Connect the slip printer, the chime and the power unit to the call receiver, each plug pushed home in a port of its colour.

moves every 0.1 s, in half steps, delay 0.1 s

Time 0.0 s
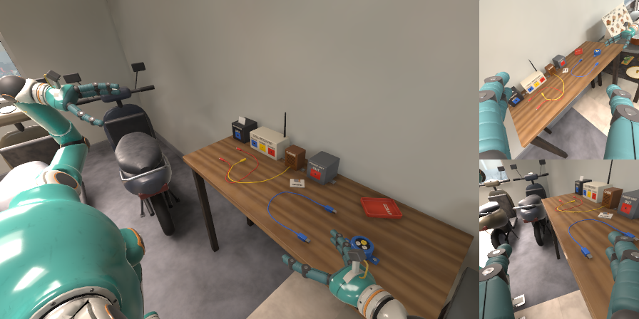C533 R531619334458525587591507542126t500425646i512574647m488574647e498636248 L392545413594531510497539408126t500575645i512426647m488426647e324591441

hold
R488498511496502496500
R472496526488504487500
R463494531480506481500
R465494529476508476500
R468494527474510475500
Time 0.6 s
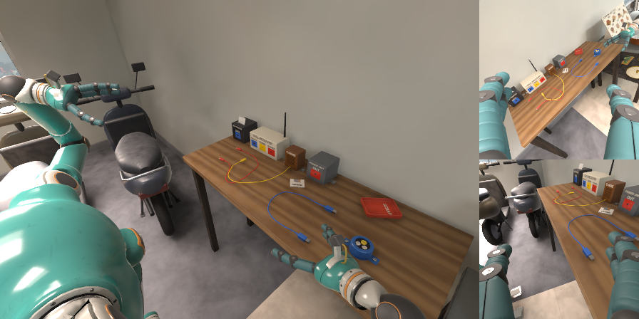C533 R526618339464538585593502538126t500425646i512574647m488574647e498634246 L392545413594531510497539408126t500575645i512426647m488426647e324591441

R468496527474510475500
R469494528474510475500
R470494527474510475500
R468494527474510475500
R468496527474510475500e532446517
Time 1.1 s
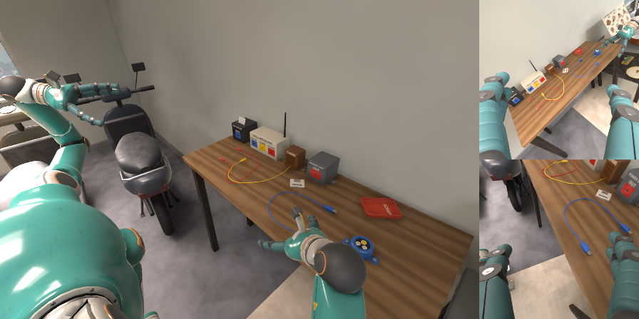C533 R518617346485564575594487530126t500425646i512574647m488574647e503622243 L392545413594531510497539408126t500575645i512426647m488426647e324591441

R469496528476508473500e534446529
R469496528476508473500e535444539
R469496525476510473500e534444550
R469496525476510473500e535452565
R469498528476510473500e533462584
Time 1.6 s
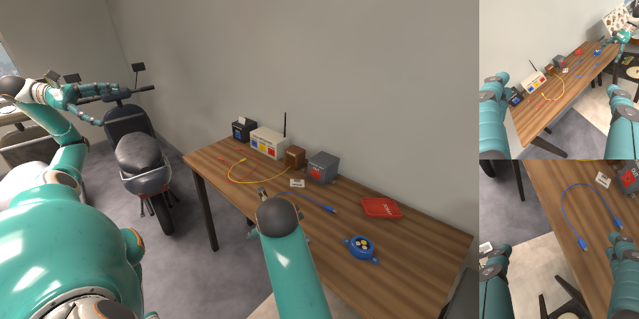C533 R510617353510580559591469526126t500425646i512574647m488574647e512607251 L392545413594531510497539408126t500575645i512426647m488426647e324591441

R467498530476510473500e529470598
R467494530480508478500e522468596
R467496530485506484500e516466583
R476496521491504490500e509470557
R488498508496502496500
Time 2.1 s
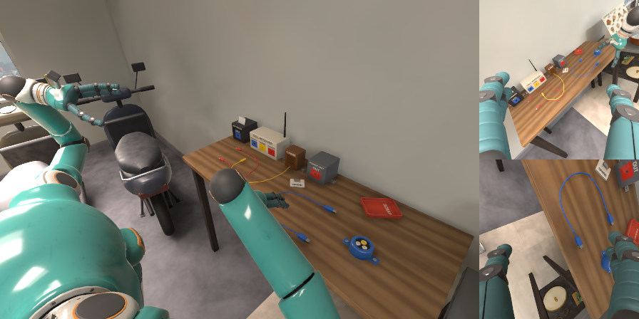C533 R502616360531585543586456526126t500425646i512574647m488574647e519597275 L392545413594531510497539408126t500575645i512426647m488426647e324591441

hold
R500502500
hold
B503499500
B512497498
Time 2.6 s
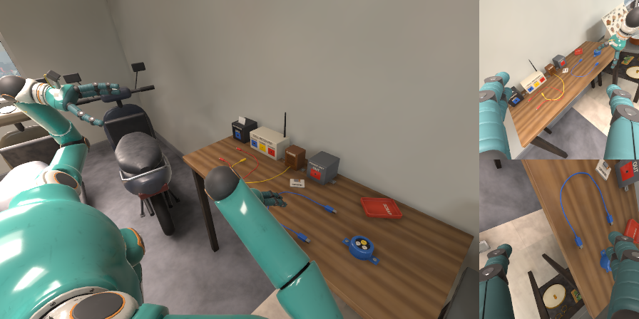C533 R501616361532585542585455526126t500425646i512574647m488574647e520595278 L392545413594531510497539408126t500575645i512426647m488426647e324591441

B524494496
B536492494
B545489493
B553487492
B559485491
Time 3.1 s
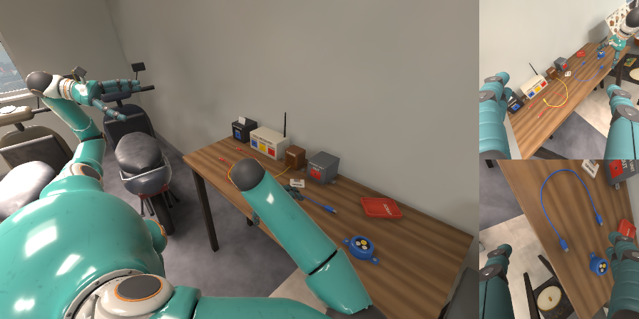C533 R517615367533585541586455524126t500425646i512574647m488574647e532596283 L409545421595531509496539408126t500575645i512426647m488426647e339591449

B562485490
B563484490
B562485490
B558486490
B553487491
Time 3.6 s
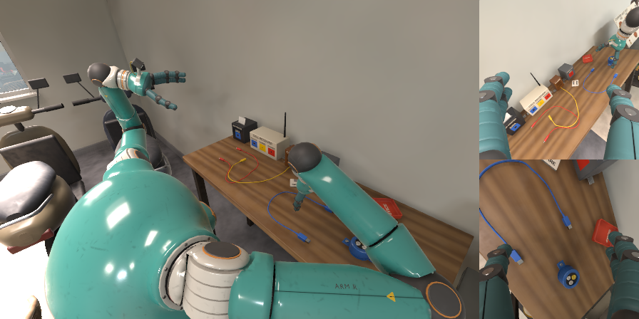C533 R550616379534585540587455521126t500425646i512574647m488574647e561595294 L444545437595531505492539408126t500575645i512426647m488426647e374591467

B545489493
B535491495
B524494496
B512497498
hold
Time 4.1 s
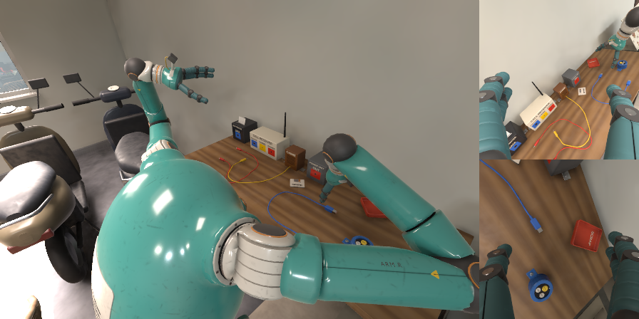C533 R570616385535585539587455519126t500425646i512574647m488574647e580595300 L465545445595532503490538408126t500575645i512426647m488426647e398591478

hold
hold
hold
hold
R500500500
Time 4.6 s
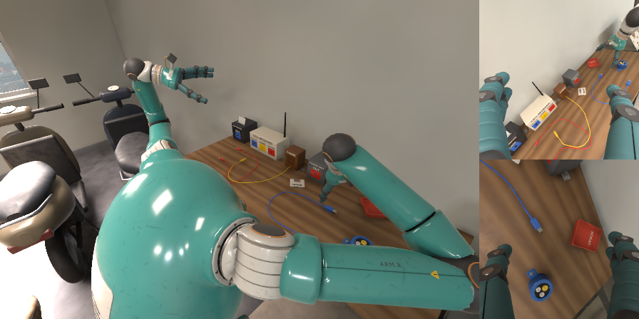C533 R569616385535585539587455519126t500425646i512574647m488574647e581595301 L465545445595531503490539408126t500575645i512426647m488426647e398591479

hold
hold
hold
hold
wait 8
L507516510t500495500i500505500m500505500
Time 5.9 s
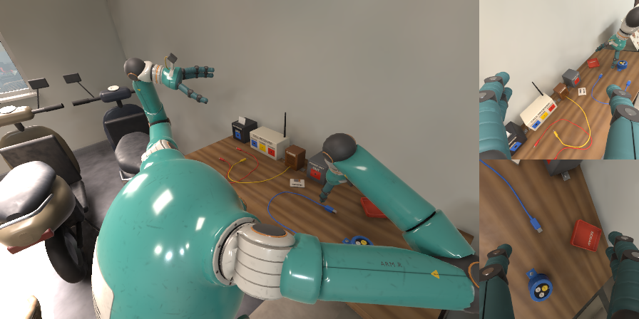C533 R569615385535585539587455519126t500425646i512574647m488574647e581595301 L465545445595531503490539408126t500575645i512426647m488426647e399591479

L510532520t500488500i500512500m500512500
L513538526t500488500i500512500m500512500
L512534525t500490500i500511500m500511500
L506522513t500493500i500511500m500511500
L503508503t500494500i500511500m500511500
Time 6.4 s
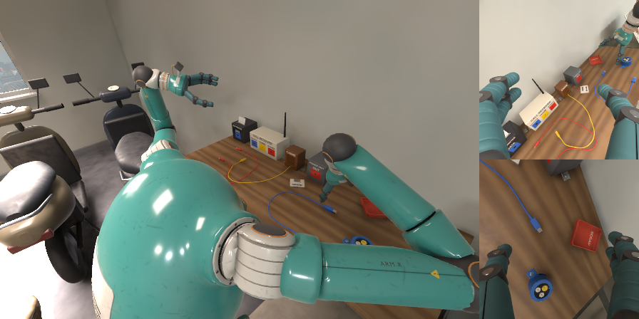C533 R569616385535585539587455519126t500425646i512574647m488574647e581595301 L467553450595531503490539408104t500561646i512440647m488440647e402600479

Lt500495500i500511500m500511500
L500500500t500494500i500511499m500511499
Lt500493499i500511494m500511494
Lt500492500i500512490m500512490
Lt500491499i500513485m500513485
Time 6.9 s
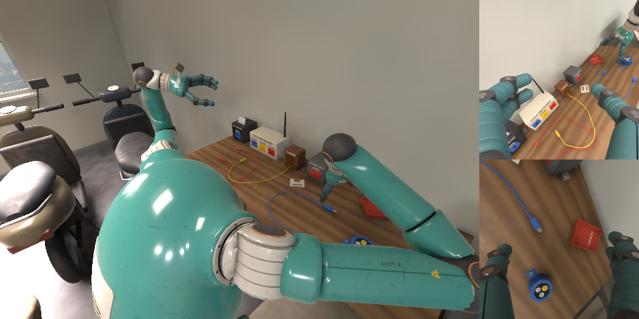C533 R569615385535585539587455519126t500425646i512574647m488574647e581595301 L467553450595531503490539408077t500552646i512458644m488458644e403602479

Lt500491496i500511489m500511489
L501500499t500491492i500510493m500510493
L503502497499502501500t500491489i500510498m500510498
L506504492497504503500t500488487i500506499m500506499
L511506485497508506500t500490491i500505500m500505500
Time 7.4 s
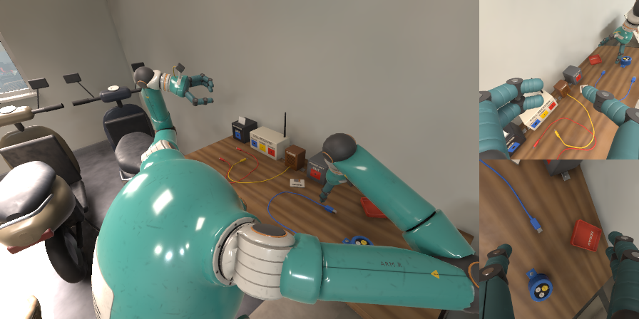C533 R569616385535585539587455519126t500425646i512574647m488574647e581595301 L468554450595532502489538408045t500537637i512475631m488475631e403602479

L514508479494510508500t500492495i500504500m500504500
L517512474491512511500t500494499
L517514468489516512500t500494500
L517516463488518514500i500500499m500500499
L519518458485518516500t500494499i500503499m500503499
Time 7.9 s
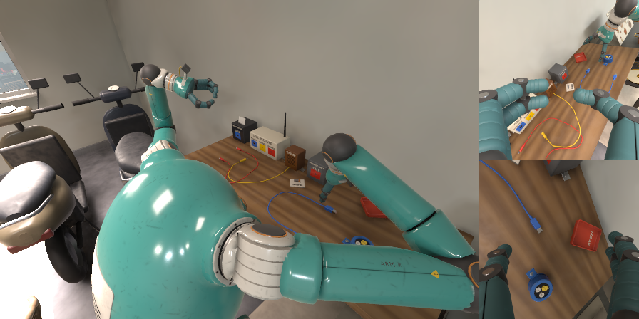C533 R569616385535585539587455519126t500425646i512574647m488574647e581595301 L472557442591540488475529408028t500525630i512480631m488480631e402599479

L521522454481520520500t500497500i500501500m500501500
L519522450476522521500t500496498i500504499m500504499
L517524447473522524500t500499501i500499501m500499501
L515524446470520527500e494480500
L513522445465518529500t500501501e493478498
